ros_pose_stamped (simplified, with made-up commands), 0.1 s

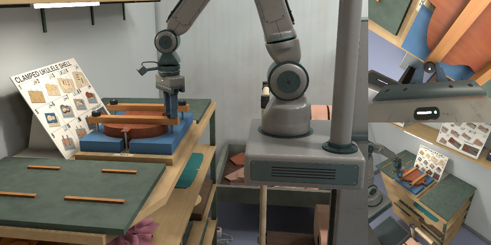R 412 23 1008, 0 0 -100, 64 -77 0, 28. Base. Camera 104 1244 1346, 20 -94 -28, -98 -20 -4
pose: {position: {x: 0.4115, y: 0.0233, z: 1.0081}, orientation: {x: -0.939, y: -0.343, z: 0.001, w: 0.001}}
gripper: {position: 0.0285}
base: {forward: 0.0000, left: 0.0000, turn_left: 0.000}

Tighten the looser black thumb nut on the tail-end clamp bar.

pose: {position: {x: 0.4116, y: 0.0233, z: 1.0080}, orientation: {x: -0.939, y: -0.343, z: 0.001, w: 0.001}}
gripper: {position: 0.0367}
base: {forward: 0.0000, left: 0.0000, turn_left: -0.001}
